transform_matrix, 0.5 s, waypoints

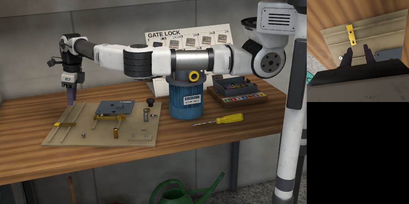R 915 103 115, 14 5 -99, 42 -91 1, 34. Base. Camera 10 1050 663, 46 -79 -41, -88 -48 -5
matrix: 0.898 0.419 0.136 0.915 0.416 -0.908 0.050 0.103 0.144 0.012 -0.989 0.115; gripper: 0.034
base: 0.000 0.000 0.000

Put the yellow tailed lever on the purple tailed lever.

matrix: 0.903 0.406 0.139 0.934 0.402 -0.914 0.053 0.137 0.148 0.008 -0.989 0.067
